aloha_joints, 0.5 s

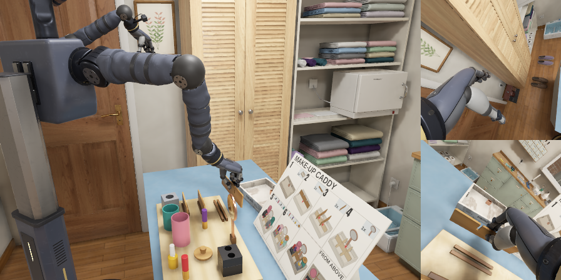R joints 29 92 -90 105 -3 -41 130, 316 -572 101, 4 -5 -100, 72 -69 6, 0, tips 15 38 123, 24 51 125, 6 52 124, -10 42 56, -22 41 51. L joints 103 20 -71 87 67 -98 61, 590 42 578, 0 0 -100, -100 0 0, 96, tips 15 12 123, 21 -106 124, 4 -106 125, -13 -107 122, -28 -104 102. Torso joints 916. Base. Camera -603 -1008 632, 82 47 -32, 49 -87 -3
[1.797, 0.342, -1.239, 1.511, 1.162, -1.717, 1.073, 1.00, 0.015, 0.012, 0.123, 0.021, -0.106, 0.124, 0.004, -0.106, 0.125, -0.013, -0.107, 0.122, -0.028, -0.104, 0.102, 0.507, 1.598, -1.573, 1.838, -0.061, -0.713, 2.263, 0.00, 0.015, 0.038, 0.123, 0.024, 0.051, 0.125, 0.006, 0.052, 0.124, -0.010, 0.042, 0.056, -0.022, 0.041, 0.051, 0.916, 0.000, 0.000, 0.000]

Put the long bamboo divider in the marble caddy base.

[1.797, 0.342, -1.238, 1.512, 1.163, -1.717, 1.073, 1.00, 0.015, 0.012, 0.123, 0.021, -0.106, 0.124, 0.004, -0.106, 0.125, -0.013, -0.107, 0.122, -0.028, -0.104, 0.102, 0.615, 1.464, -1.451, 1.467, 0.136, -0.491, 1.906, 0.00, 0.022, 0.081, 0.095, 0.017, 0.027, 0.111, 0.004, 0.031, 0.110, -0.011, 0.043, 0.056, -0.022, 0.041, 0.051, 0.916, 0.000, 0.000, 0.000]
